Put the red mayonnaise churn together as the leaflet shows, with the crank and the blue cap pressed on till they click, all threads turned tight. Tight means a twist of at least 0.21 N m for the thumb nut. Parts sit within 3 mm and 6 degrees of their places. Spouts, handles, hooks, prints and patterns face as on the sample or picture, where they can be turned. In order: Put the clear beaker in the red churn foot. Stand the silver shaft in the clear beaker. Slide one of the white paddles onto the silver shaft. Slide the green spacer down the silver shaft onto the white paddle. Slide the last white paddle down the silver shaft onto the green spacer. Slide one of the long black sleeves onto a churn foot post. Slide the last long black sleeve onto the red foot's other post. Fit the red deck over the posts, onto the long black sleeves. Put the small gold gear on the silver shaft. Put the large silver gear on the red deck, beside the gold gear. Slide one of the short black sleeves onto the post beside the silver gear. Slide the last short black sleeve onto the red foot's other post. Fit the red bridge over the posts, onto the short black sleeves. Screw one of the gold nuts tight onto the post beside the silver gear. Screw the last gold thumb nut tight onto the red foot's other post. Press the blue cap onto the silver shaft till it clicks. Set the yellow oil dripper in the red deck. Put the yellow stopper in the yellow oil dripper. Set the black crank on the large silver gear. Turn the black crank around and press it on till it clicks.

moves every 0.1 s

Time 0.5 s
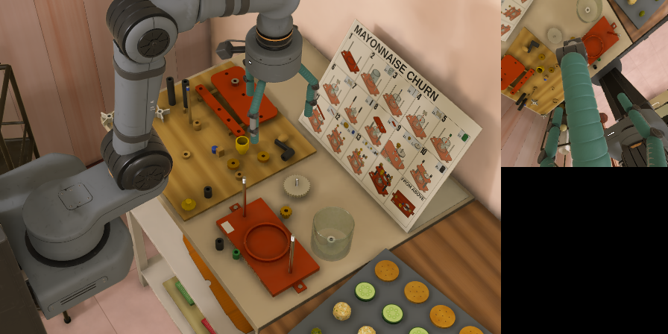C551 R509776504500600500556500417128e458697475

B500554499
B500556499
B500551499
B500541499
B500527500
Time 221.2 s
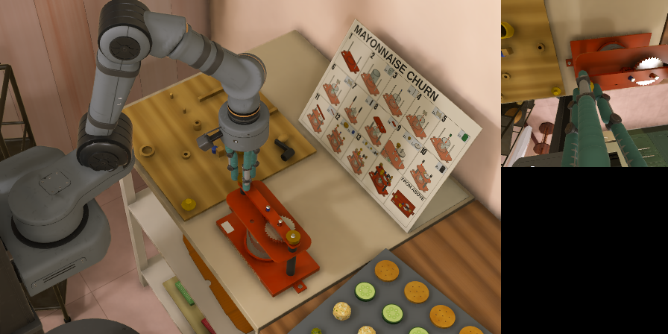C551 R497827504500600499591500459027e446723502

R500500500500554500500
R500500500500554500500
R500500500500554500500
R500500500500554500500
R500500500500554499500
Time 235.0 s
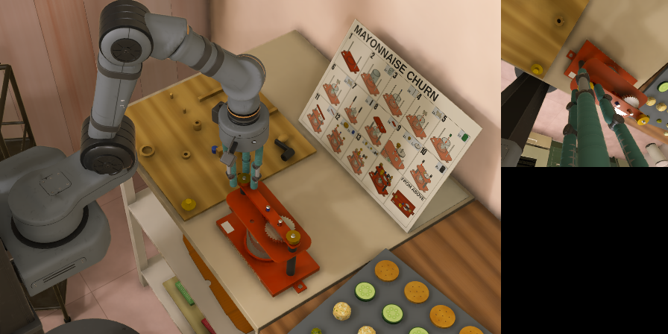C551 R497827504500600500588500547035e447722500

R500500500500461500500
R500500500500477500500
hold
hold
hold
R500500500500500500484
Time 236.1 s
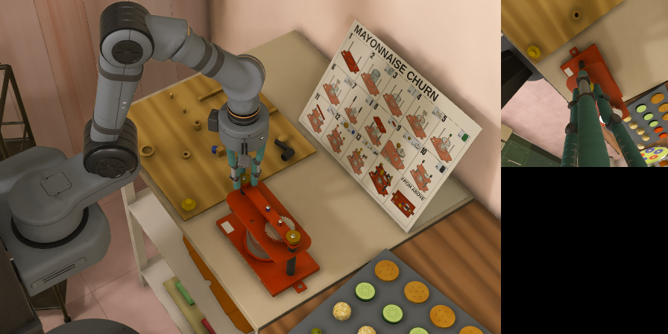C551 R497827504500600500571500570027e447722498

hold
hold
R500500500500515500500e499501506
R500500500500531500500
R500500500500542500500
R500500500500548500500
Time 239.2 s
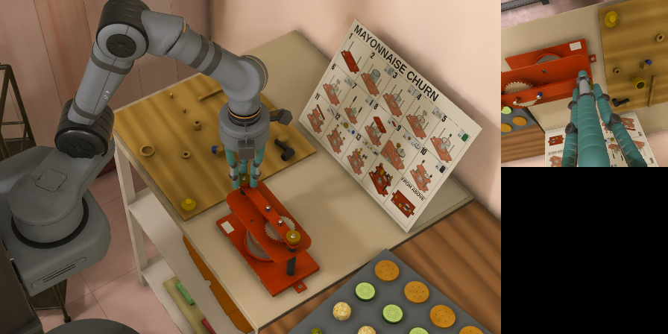C551 R497827504500600500410500544027e445726507

R499500500500514500500
R499500500500518500500
R499500500500518500500
R499500501500511500500
hold
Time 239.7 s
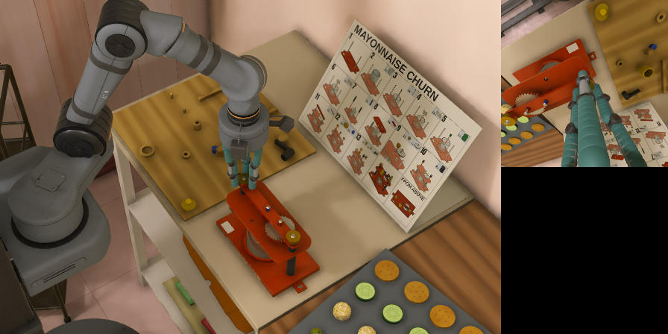C551 R497827504500600500422501562027e444726507

R500500501500503501500
hold
hold
R500500501500501500515
hold
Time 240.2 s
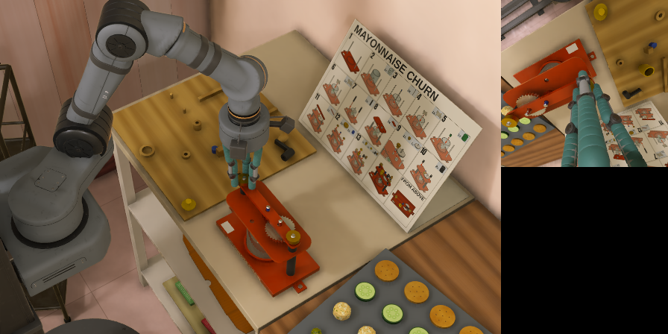C551 R497827504500600500423500564028e445726507

hold
hold
hold
hold
hold
hold
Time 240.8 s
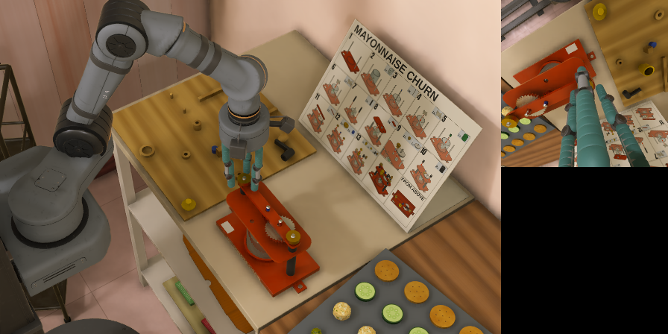C551 R497827504500600500424500565042e445726507

R500494500
R499487501
R497478506
R495475513500499500500
R492485523500494501500
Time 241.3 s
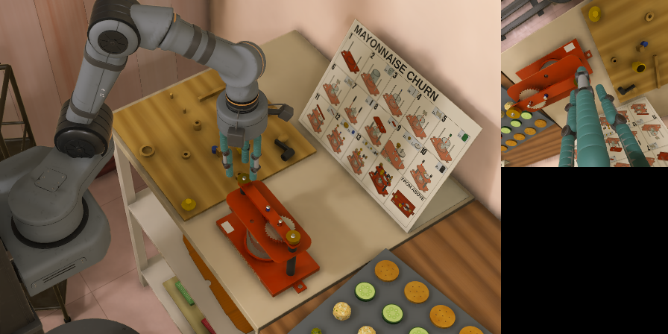C551 R496819507500600499423501564042e440724508

R489500531500487501500
R488510534500477500500
R488514533500469500500
R487518536501467500500
R486523539501468500500e497507519
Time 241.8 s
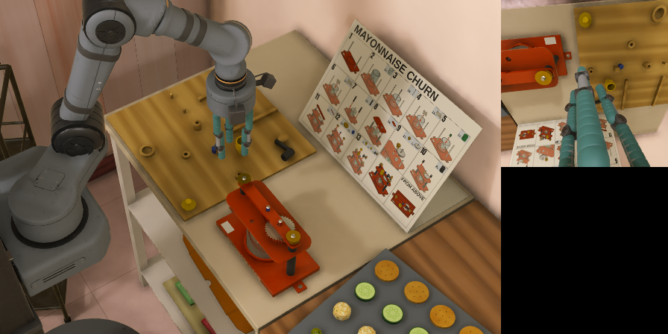C551 R490824525500600499403500525042e437725515

R486525540500468500500
R485526539500467500500
R488524533501467500500
R490522528501470500500
R490523527501479499500
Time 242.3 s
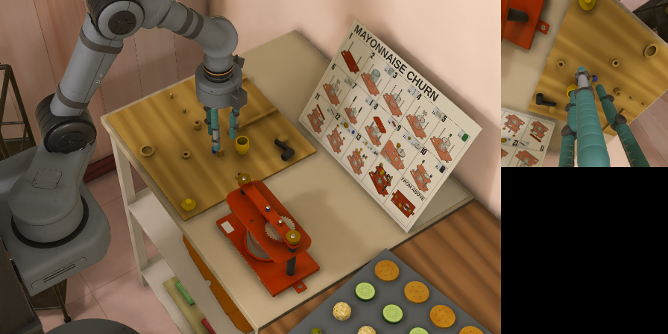C551 R483837544499600499406499466042e438729525

R490527527501489499500
R492528522
R495526516
R497519508501500500500
R499511503
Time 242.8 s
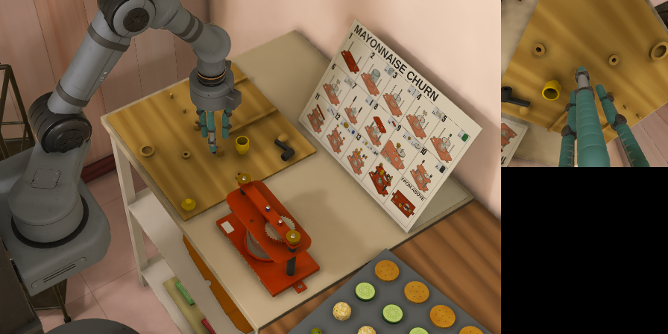C551 R479851554500600499410500457042e442735534

R500505500
hold
hold
hold
hold
R500504501500502500490
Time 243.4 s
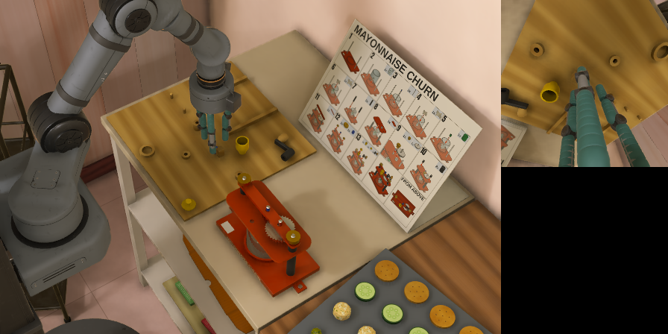C551 R479852554500600500410500457042e442736534

R500509501500504500500
R500515501
R499518500500501500500
R499515500
R500509500
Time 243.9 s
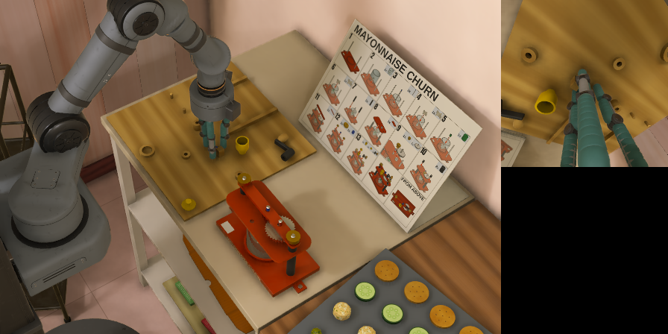C551 R478859554500600500408500460032e445740536

hold
hold
hold
R500501500500500500479
hold
hold
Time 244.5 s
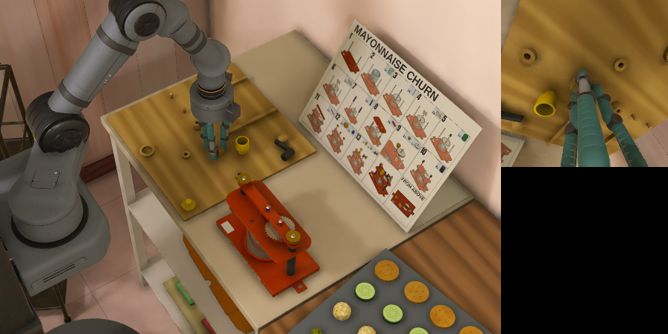C551 R479860555500600500408500460030e446740537

R500500500
hold
hold
hold
hold
R500493500500500500490
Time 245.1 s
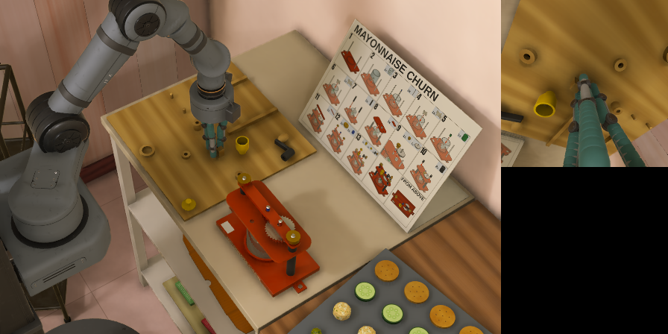C551 R478860554500600500408500460015e446740536

R500486500
R500476499
R500468498
R503460492
R507456485
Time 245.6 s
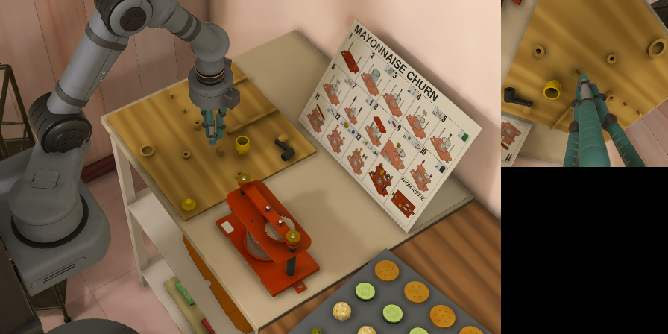C551 R479846553501600500408501460015e439733532

R512457474
R514462467499498501500
R515471466499488501500
R515478466499477501500
R517482464500472501500
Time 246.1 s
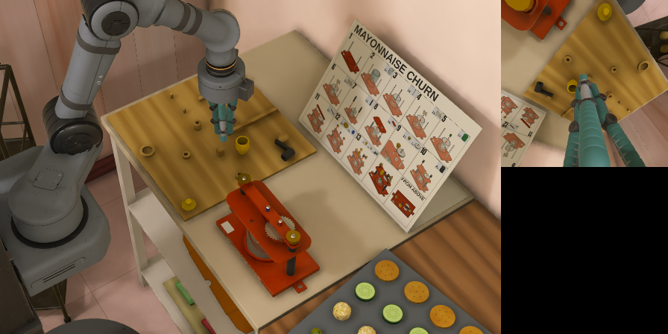C551 R486827537500600500417500445015e437725520

R519483460500472501500
R520484455500473500500
R521486453500474500500
R521488453499474500500
R520489455499473501500
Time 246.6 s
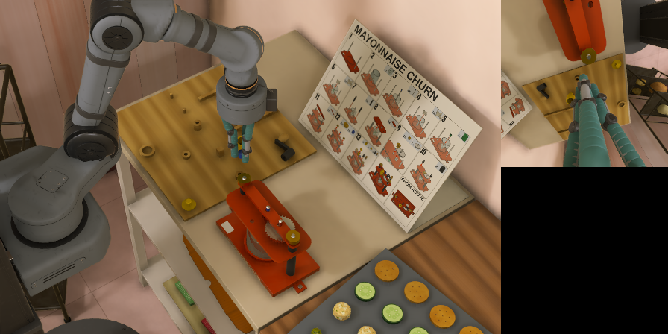C551 R497819513500600500454500411014e442723508

R518492460500472501500
R516495464500472500500
R516498464500479500500
R517501463500486500500
R515508467500493500500
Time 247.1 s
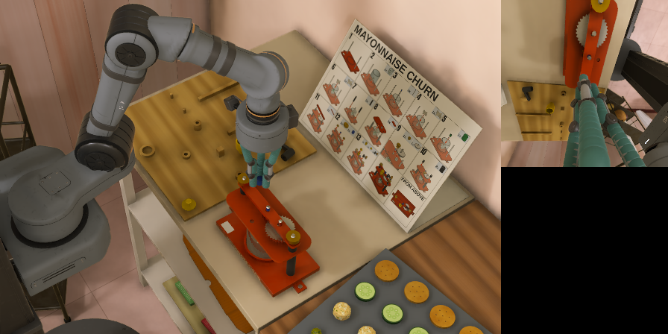C551 R506817493499600500494500400014e451724497

R512514475
R506514486
R502511495
R500506499
hold
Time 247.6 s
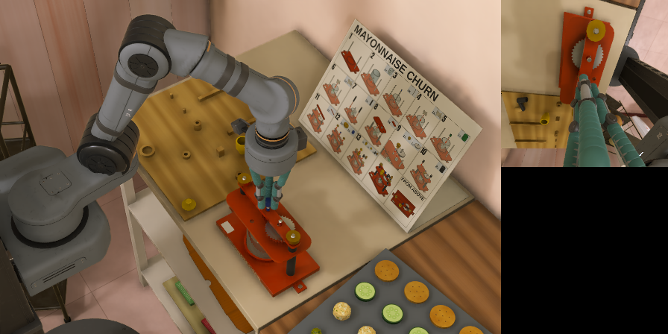C551 R510823485499600500496500400014e457725494

hold
R500500500
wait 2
R500502500
R500504500
R500504500
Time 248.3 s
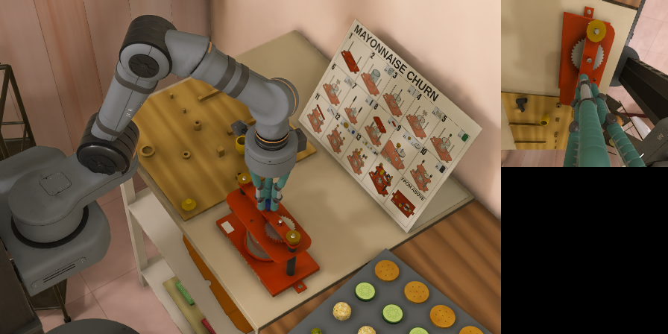C551 R509824485499600500496500400014e457725494

R500504500
R500504500
R501505500
R501505501
R500504501
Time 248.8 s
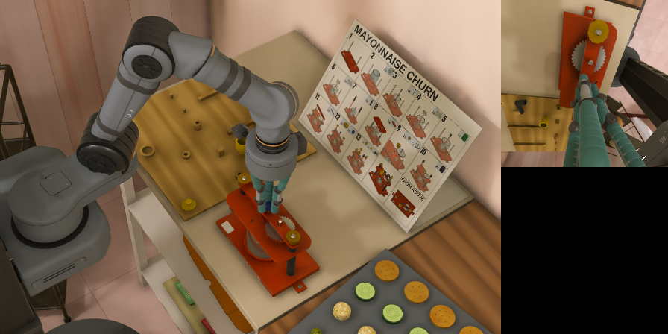C551 R510826486499600500496500400014e458726494

R499502500
hold
hold
hold
R500502500
R500505500
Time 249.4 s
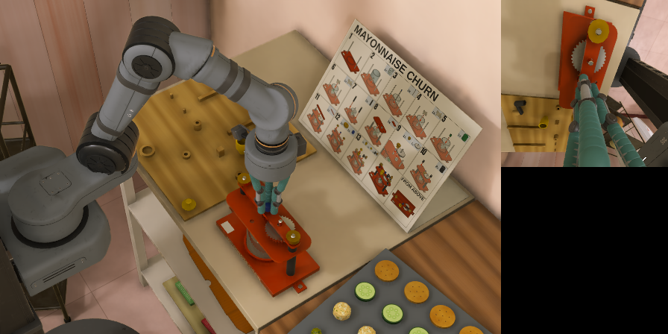C551 R510827485499600500496500400014e458726494

R500506500
R500509500
R500511500
R500512500
hold
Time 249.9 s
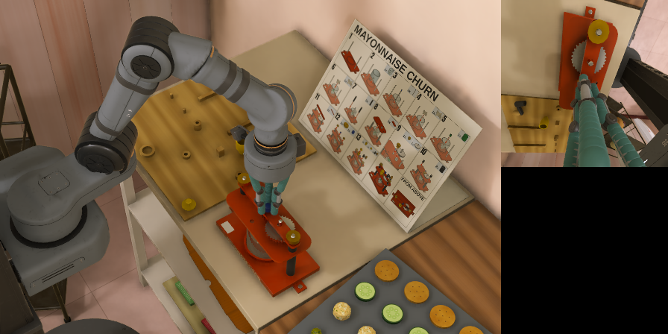C551 R510827485500600500495500400014e459726494

hold
R500509500
R500506500
R500504500
R500501500500500501500
hold
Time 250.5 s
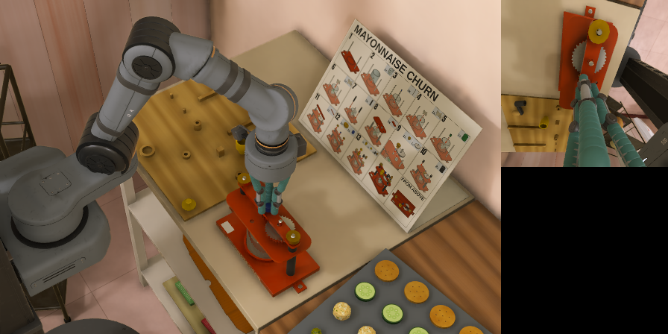C551 R510827485499600500495500400014e458726494

hold
R499501500500500500513
hold
hold
hold
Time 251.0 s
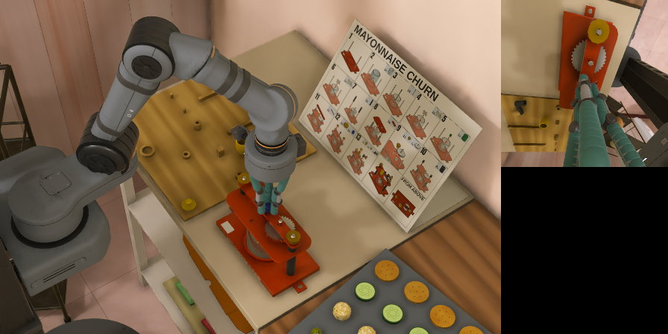C551 R510827485499600500495500400014e458726494

hold
hold
hold
hold
hold
hold
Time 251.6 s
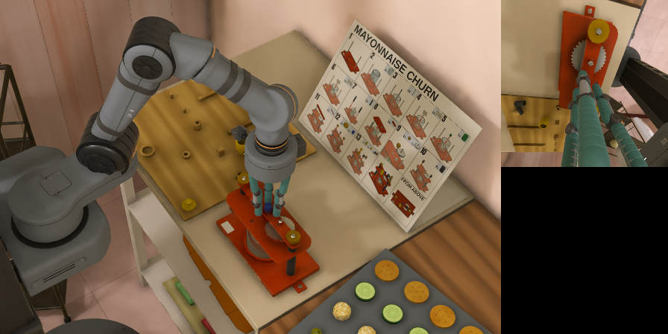C551 R509827485499600500495500400028e458726494

R500494500
R500486501
R499477505
R498473512
R494480527
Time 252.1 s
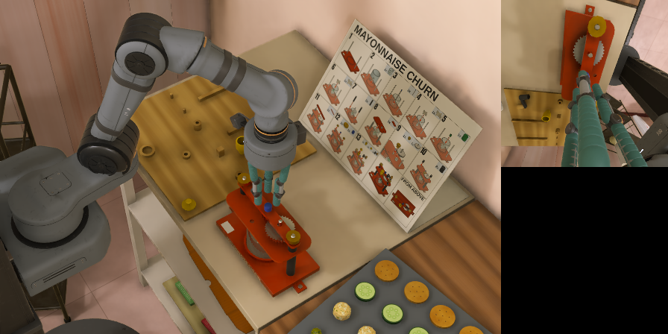C551 R509818488499600500495500400028e454724495

R491491543
R490502552
R490508552500501500500e491503527
R490512550e493505527
R490514550500501499500e495505524
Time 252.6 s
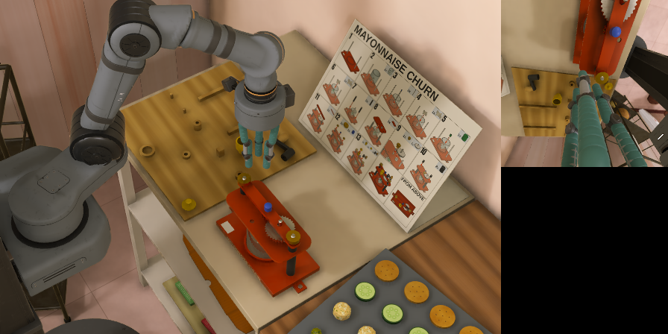C551 R504819513499600500494500400028e449725507

R490516549
R490517549
R490519548
R491522547500500499500
R492527543
